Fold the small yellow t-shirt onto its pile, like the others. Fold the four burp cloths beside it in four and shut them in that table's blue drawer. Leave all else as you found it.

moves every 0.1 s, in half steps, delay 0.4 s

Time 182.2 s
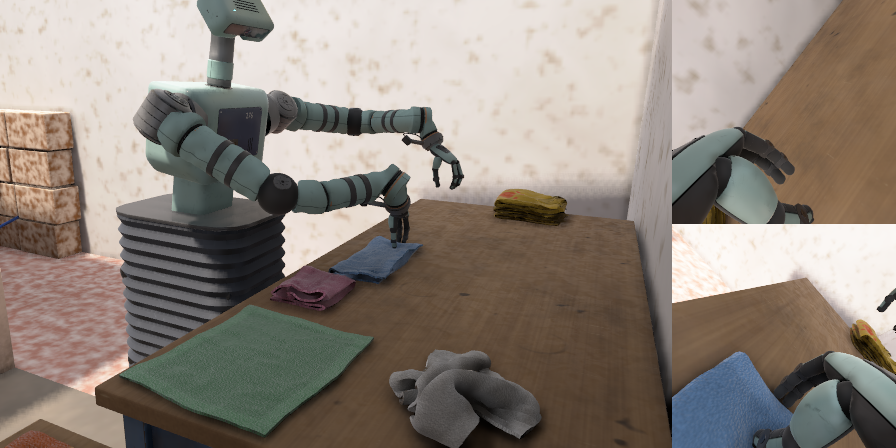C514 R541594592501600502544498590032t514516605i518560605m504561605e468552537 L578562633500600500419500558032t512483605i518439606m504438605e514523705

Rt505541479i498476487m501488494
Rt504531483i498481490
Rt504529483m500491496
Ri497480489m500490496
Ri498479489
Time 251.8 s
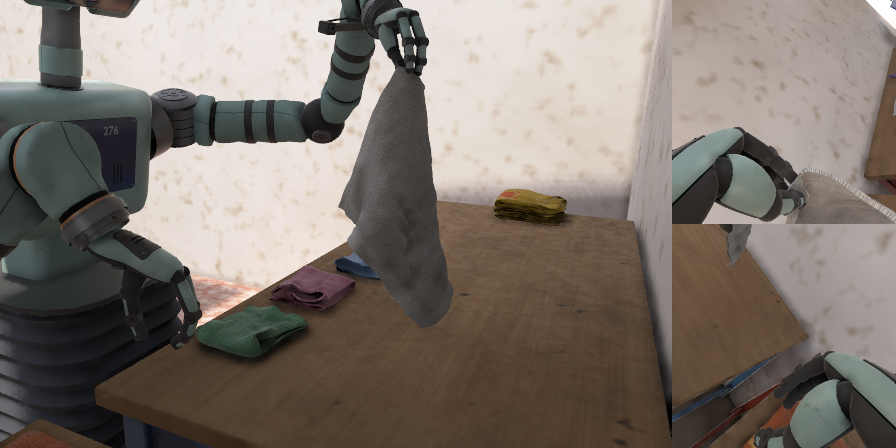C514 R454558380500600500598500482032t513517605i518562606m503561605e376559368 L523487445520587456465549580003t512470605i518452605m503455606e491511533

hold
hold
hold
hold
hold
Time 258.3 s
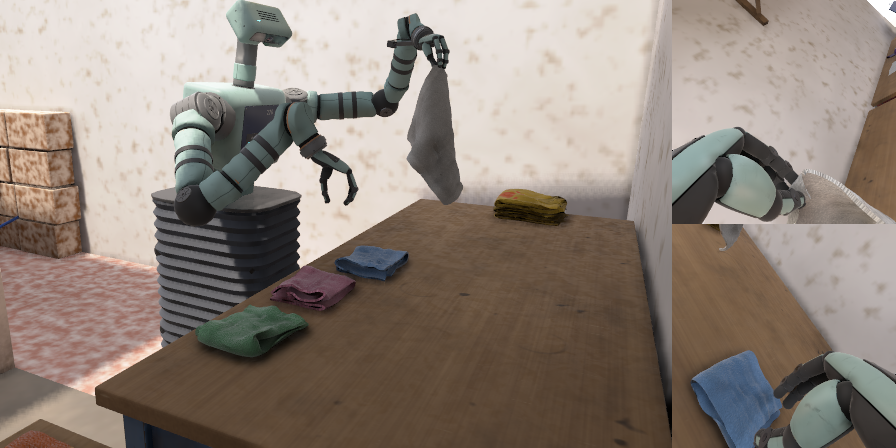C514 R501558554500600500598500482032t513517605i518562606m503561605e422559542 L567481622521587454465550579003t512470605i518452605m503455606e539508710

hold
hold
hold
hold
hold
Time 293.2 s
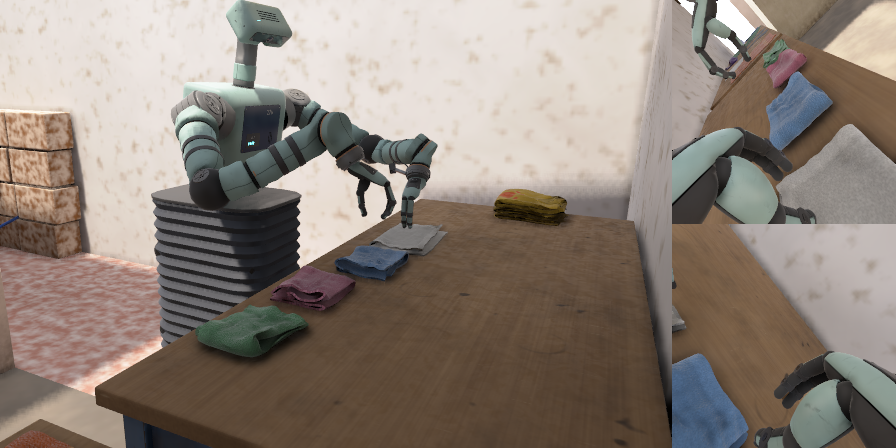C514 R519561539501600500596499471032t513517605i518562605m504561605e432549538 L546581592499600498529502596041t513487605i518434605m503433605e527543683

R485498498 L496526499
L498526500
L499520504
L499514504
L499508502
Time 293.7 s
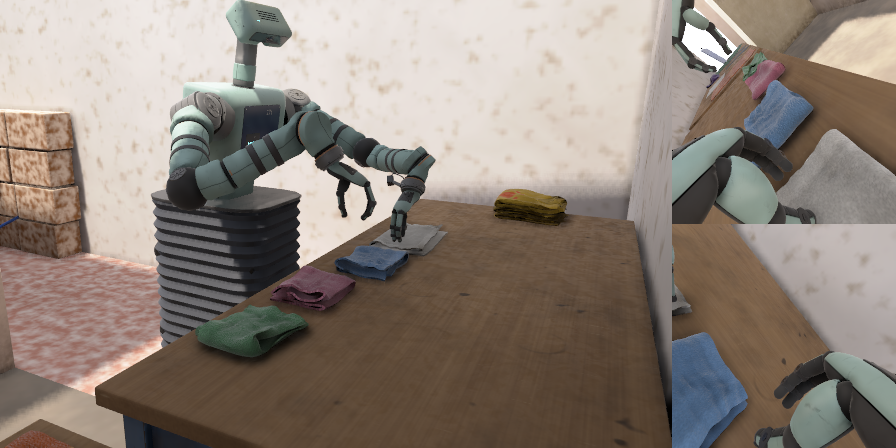C514 R510561535500600500596500471032t513517605i518562605m504561605e421549535 L541589588499600499541501591041t513487605i518434605m503433605e523545676

L499504502
hold
R500496502
Lt500500499
Li500499500
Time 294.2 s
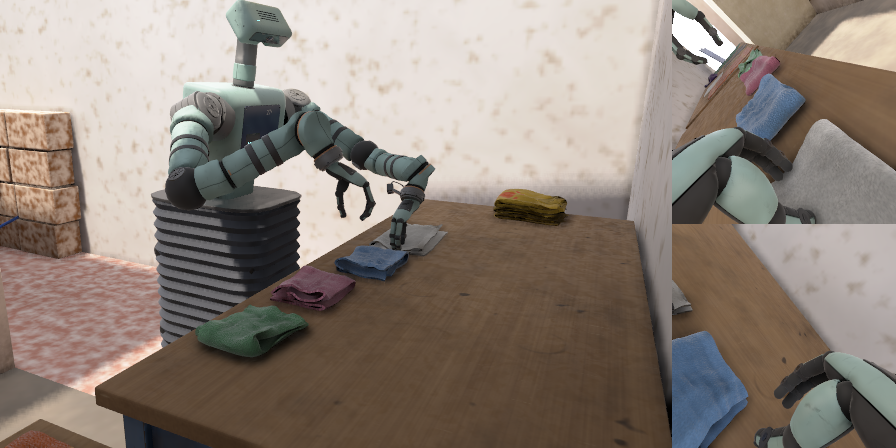C514 R509561535500600500596500471032t513517605i518562605m504561605e420549535 L541594588499600499541501591041t513488605i518434605m503434605e522547675

L499502504
hold
R501496504 Lm501500501
hold
Lt501499501
R500496502
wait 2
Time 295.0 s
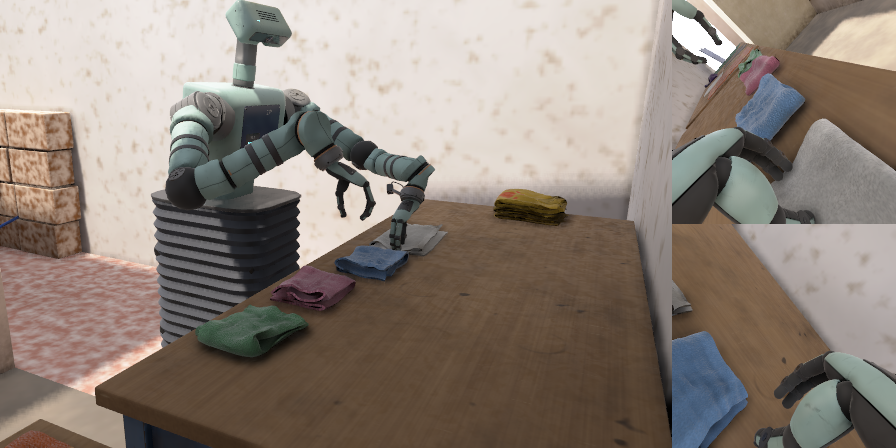C514 R510561535500600500596500471032t513517605i518562605m504561605e420548535 L541594588499600499541502591041t512488604i518434605m503434605e521547674

Lt500494500i500505500m500506500
Lt500489500i500511500m500512500
Lt500488500i500512500m500513500
Lt500488500i500512500m500513500
Lt500488500i500507500m500506500
Lt500494500i500506500m500506500
Lt500493499i500505500
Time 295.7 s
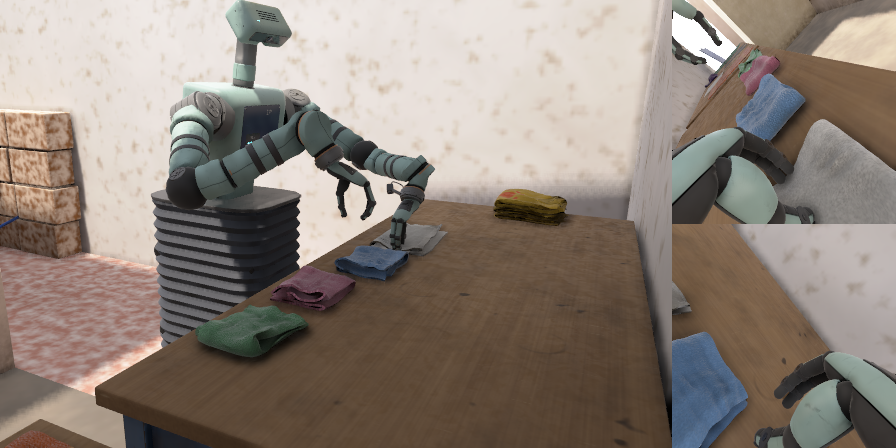C514 R510561535500600500596500471032t513517605i518562605m504561605e421548535 L541594588499600499541502591031t512483605i518440605m504440606e521547674

Lt501489497i500507498m500504499
Lt503474490i499516494m500509496
Lt505464482i498522489m500513494
Lt504469485i498519491m500512495
Lt504473487i498517492m500511495
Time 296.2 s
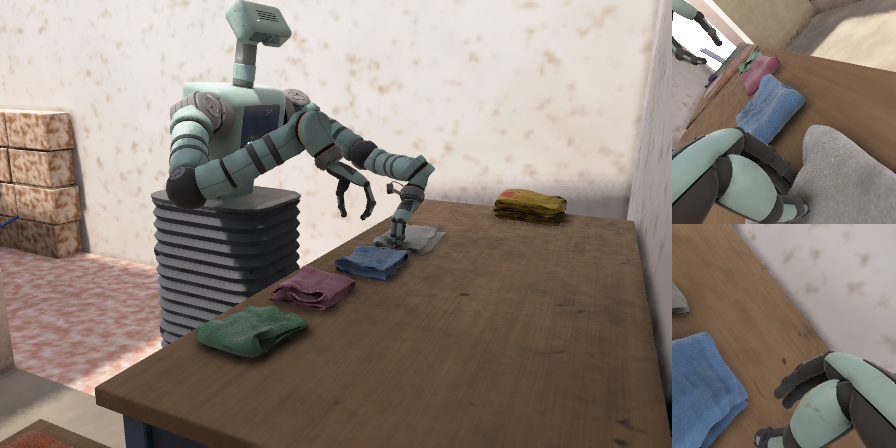C514 R510561535500600500596500471032t513517605i518562605m504561605e421548535 L541594588499600499541502591014t512476606i518449606m504449606e521547674

Lt503475489i498516493m500510496
Lt502477490i497514494m501509496
Lt501480492i496512495m501508497
L499504504t501483494i497511496m501507497
Lt502485495i500510496
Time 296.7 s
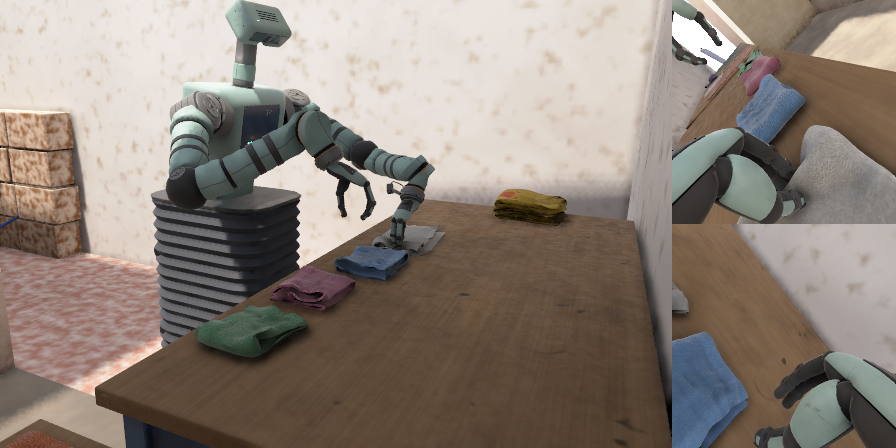C514 R510561535500600500596500471032t513517605i518562605m504561605e421548535 L541594588499600498541502591006t513470604i520453605m503451605e521547674

Lt501486496i500509497m500506498
Lt501488496i500507497m500505498
hold
Lt501489497i500506498
Lm500504498
Lt501487496i499507497m500505498
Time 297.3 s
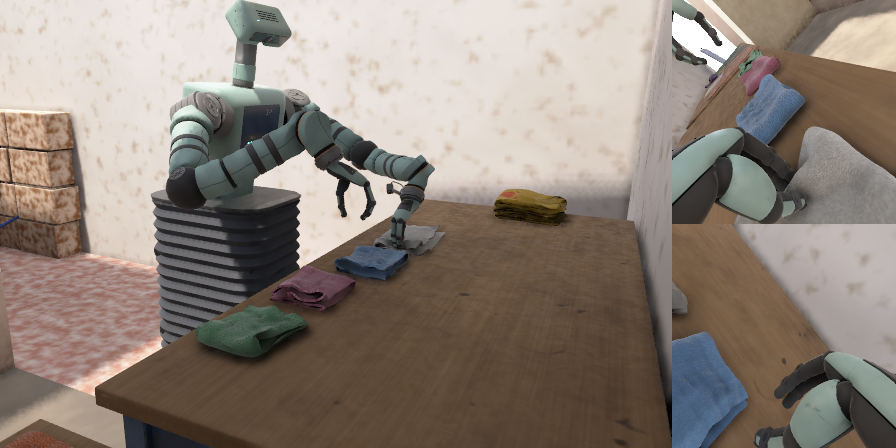C514 R510561535500600500596500471032t513517605i518562605m504561605e421548535 L541594588499600498541502591007t513472605i518452605m503452605e521547674

hold
Lt501488496
L499502504i500507498
L501496506t501486496i500508498
L501490506498500500500t501485495i500509497
L500482508t501486496
L501474512498500500500t501488496i499507497
L503470514496500501500t501490497i499506498m500505498
L503470512496500501500t501492497i499505498m500504498
L503470514496500501500t501493498
L503472514497500503500i500505499
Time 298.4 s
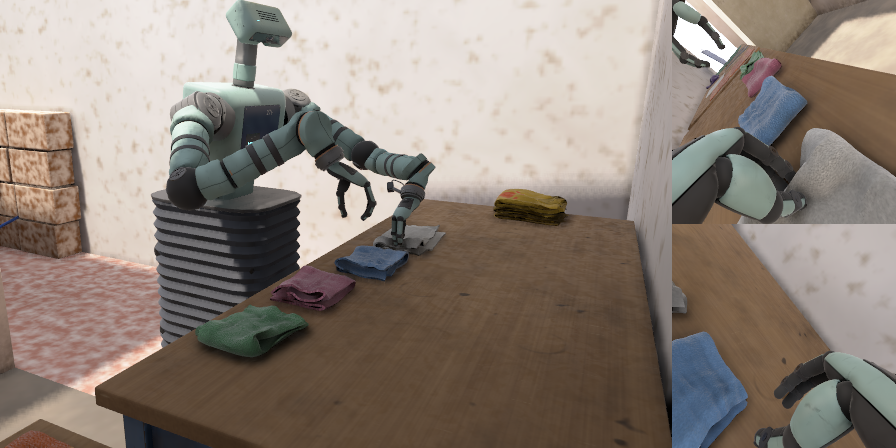C514 R510561535500600500596500471032t513517605i518562605m504561605e421548535 L541592589499600498541502591007t513471605i518452605m503451606e522547676

L503480512t501491498
L502486510498500500500t501489497i500507498m501504498
Lt501490497
L499496504t501492498i499505498m501504499
Lt500494498
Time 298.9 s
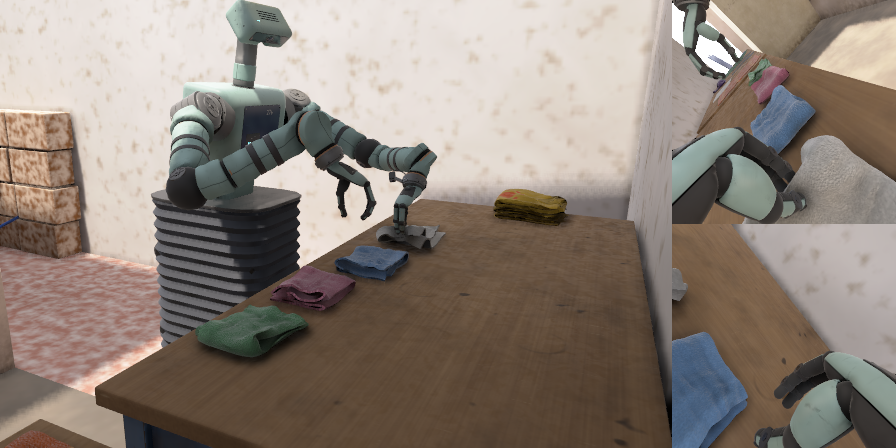C514 R510561535500600500596500471032t513517605i518562605m504561605e421548535 L542585592498600495541506591008t513472605i517452606m503451606e525546680

Lt500495499i500503499m500503499
hold
Lt500495499
L497496505t500496499i500503499
hold
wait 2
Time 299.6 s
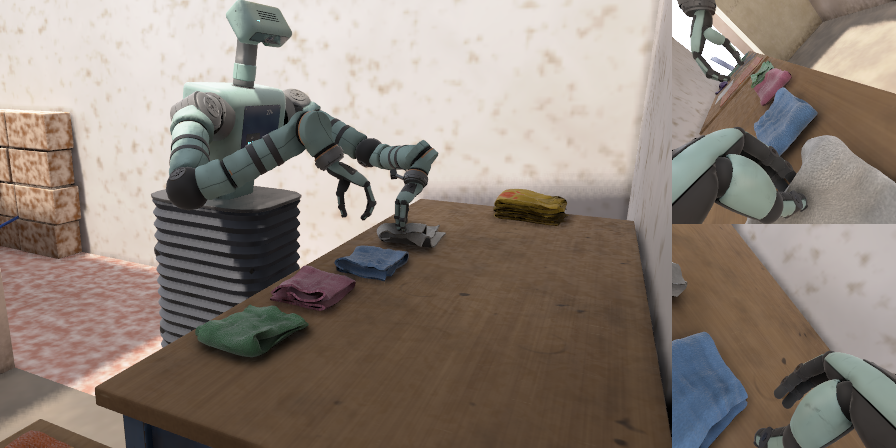C514 R510561535500600500596500471032t513517605i518562605m504561605e420548535 L543583593497600494541507591008t513472605i518452606m503451606e526546681

L499496504
L502488508498500500500i500502499
L503478514496500501500
L505468519495500503500
L508464523493500504500t500496499
L511468528493500504500t500495499i499503499
L512474530493500504500
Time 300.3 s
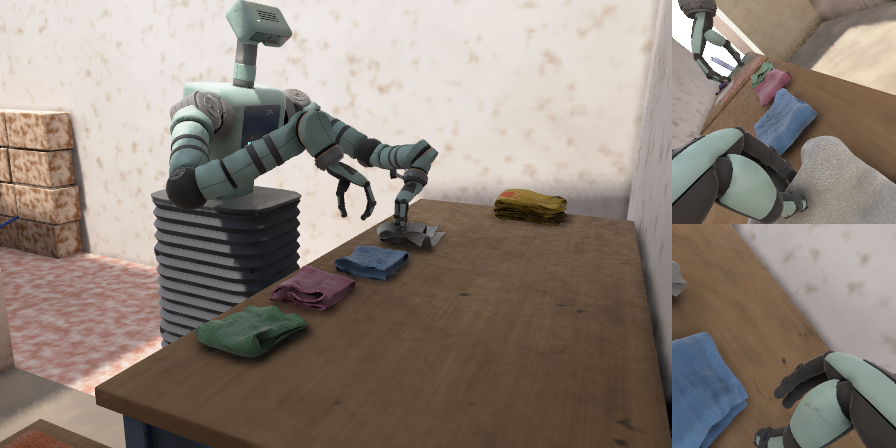C514 R510561535500600500596500471032t513517605i518562605m504561605e421548535 L543583593497600494541507591008t513473605i518452606m503451606e526546682

L513476534491500504500i499504499
L514480538491500504500
L516484539491500504500i500503499
L515488542491500504500
L514496540491500504500t500496499
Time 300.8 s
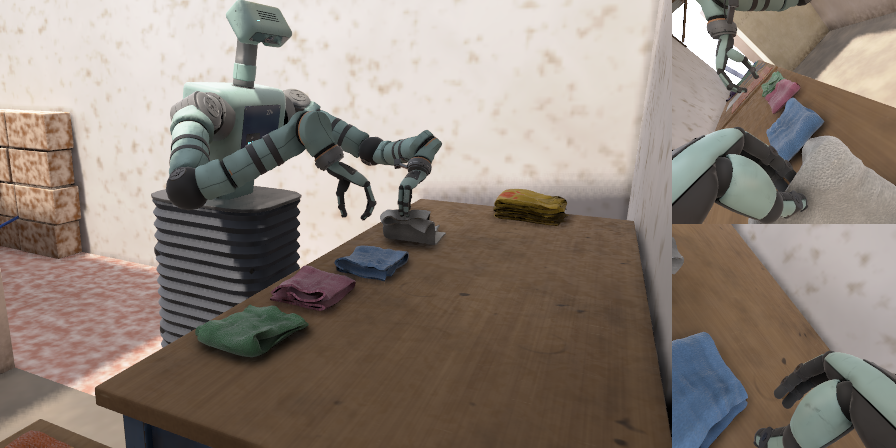C514 R510561535500600500596500471032t513517605i518562605m504561605e420548535 L546575599494599487541514590008t513472605i518451606m503452606e528545689

L514506540491500504500
L516510539491500504500
L514516538493500504500
L513520536492500502500
L512522532490500502500
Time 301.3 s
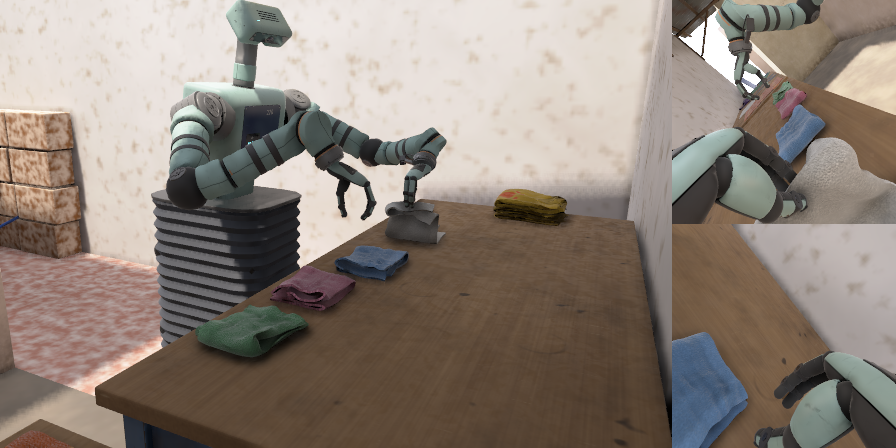C514 R510561535500600500596500471032t513517605i518562605m504561605e420548535 L550572609490597478540524589008t513472605i518451606m503452606e529548699

L510526531491500504500
L509528529491500504500
L509530527491500504500
L508530525493500504500
L505528521494500501500
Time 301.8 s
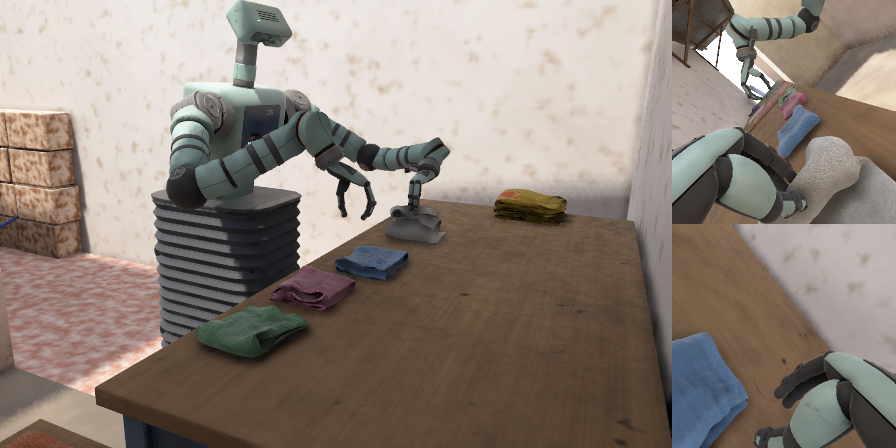C514 R510561535500600500596500471032t513517605i518562605m504561605e420548535 L554576618488595471539531587008t513472605i518451606m503452606e527553707

L504522517496500501500
L502518514
L500514508498500500500
L499506504
hold
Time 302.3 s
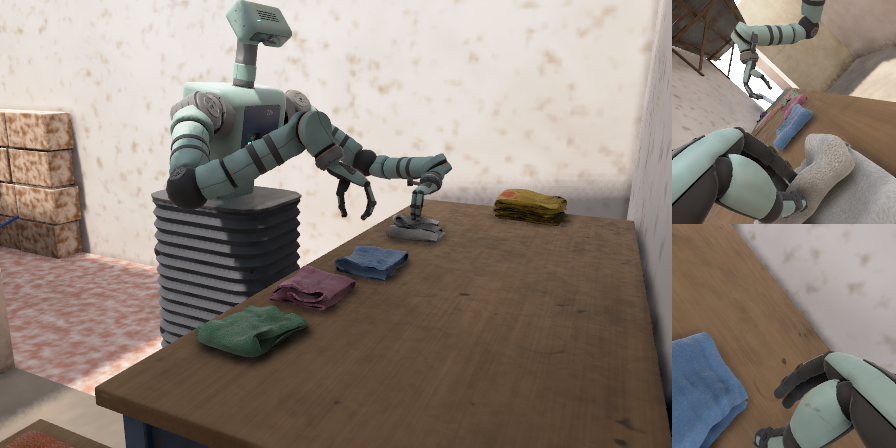C514 R510561535500600500596500471032t513517605i518562605m504561605e421548535 L557586625484591463537541583008t513472605i518451606m503452606e523558710

hold
Lt500497499m500502499
Lt500501499i500498500m500497500
Lt500507499i500491500m500490500
Lt500510500i500487500m500487500
Lt500511500i500488500m500488500
Lt500507500i500493500m500493500
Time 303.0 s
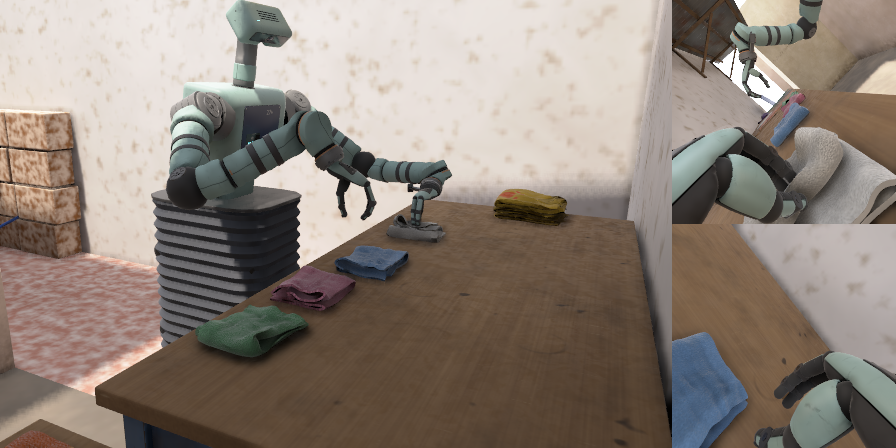C514 R510561535500600500596500471032t513517605i518562605m504561605e421548535 L558589627483591462537542583008t513472605i518452605m503452606e522560710

Lt500503500
hold
hold
hold
hold
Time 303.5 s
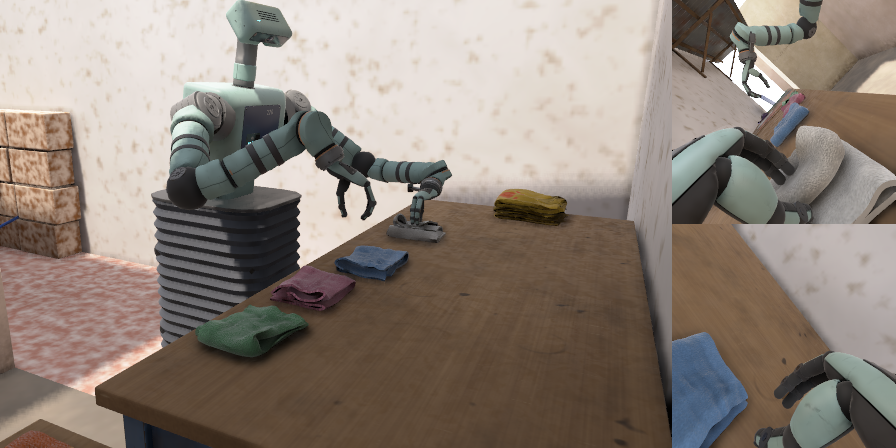C514 R510561535500600500596500471032t513517605i518562605m504561605e421548535 L558589627483591462537542583030t513482605i518439606m503439606e522560710

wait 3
L499496504
L502494508505500497500
L505494513513500495500
L507494519519500493500
L508494525520500491500
L509496529520500491500
L511496528518500491500
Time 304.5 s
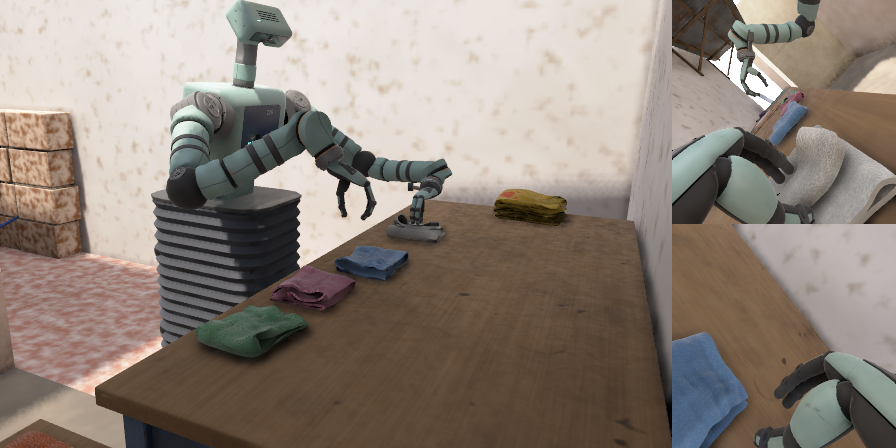C514 R510561535500600500596500471032t513517605i518562605m504561605e421548535 L558589628484592465538539584034t513484605i518438606m503437606e523559711

L512496530518500491500
L512494532520500491500
L512492530518500491500
L510492524515500494500
L504488516511500495500
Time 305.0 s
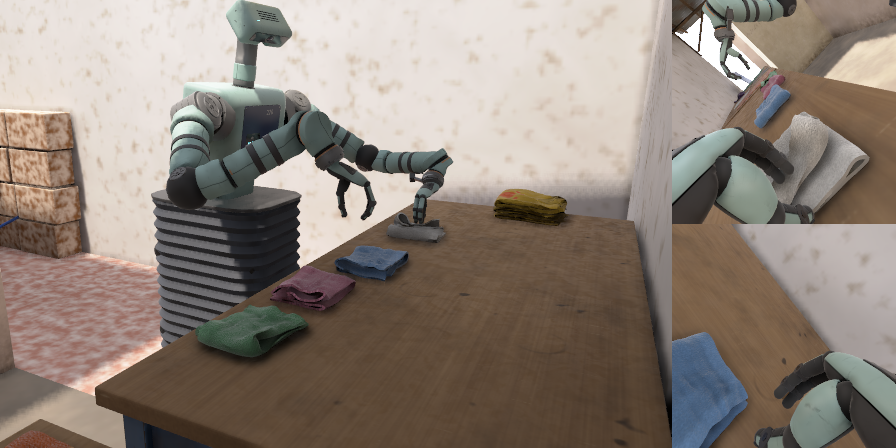C514 R510561535500600500596500471032t513517605i518562605m504561605e421548535 L562589635492598482540519590034t513484605i518438606m503437606e526554714

L500482506507500496500
L498474500506500499500
L498470500504500499500
L498466500504500499500
L498468500
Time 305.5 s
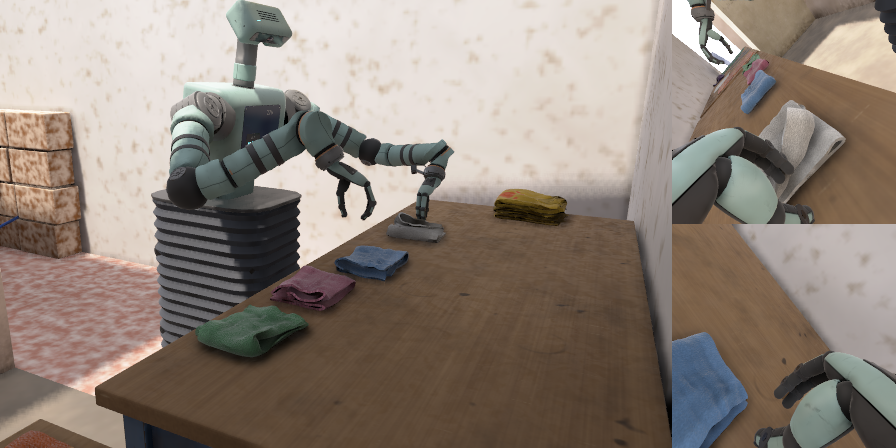C514 R510561535500600500596500471032t513517605i518562605m504561605e421548535 L565587642499600497541504591034t513484605i518438606m503437606e528549717

L498472500
L499478502
L499488502
L498494500
hold
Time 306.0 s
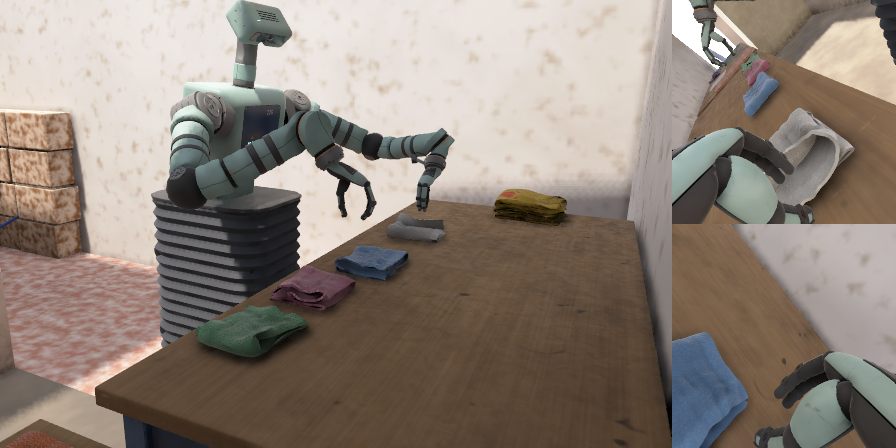C514 R510561535500600500596500471032t513517605i518562605m504561605e421548535 L565579641500600500541500591034t513484605i518438606m503437606e531545717

hold
L492498492501502498500t500502500i500498500m500498500
L486498479
L481496468504502499500i500498500
L479498460
L477500456503500497500
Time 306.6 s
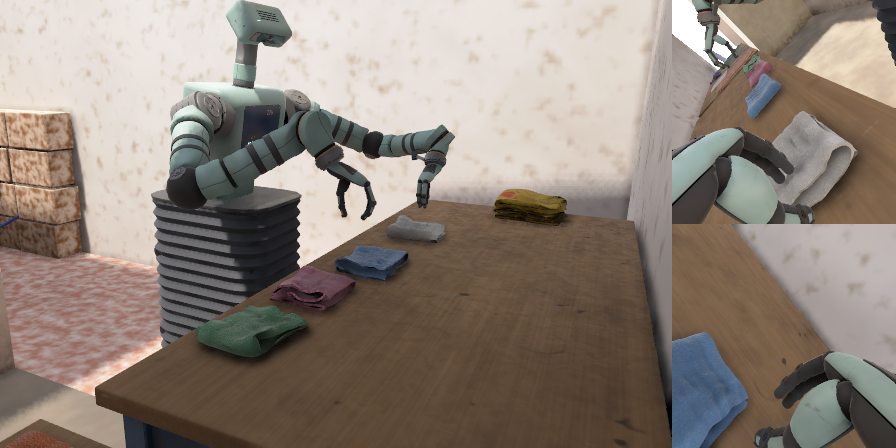C514 R510561535500600500596500471032t513517605i518562605m504561605e421548535 L565577641500600500541500591034t513484605i518438606m503437606e531544717

L477500456505500497500
L477502456507502496500
L477504456505502497500
L474508455505500497500
L473510451507500496500
